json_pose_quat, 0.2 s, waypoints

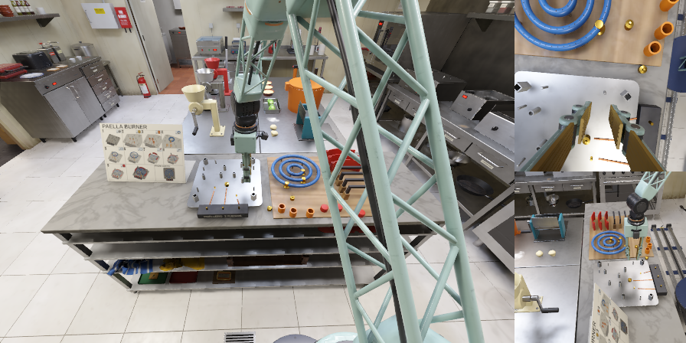R 718 235 122, 0 1 -100, -100 5 0, 38. Camera 64 208 726, 74 -2 -67, -3 -100 0
{"arm": {"position": [0.718, 0.235, 0.122], "rotation": [0.004, -0.688, 0.726, 0.002], "gripper": 0.038}}

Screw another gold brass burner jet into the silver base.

{"arm": {"position": [0.707, 0.195, 0.122], "rotation": [0.001, -0.795, 0.606, 0.000]}}
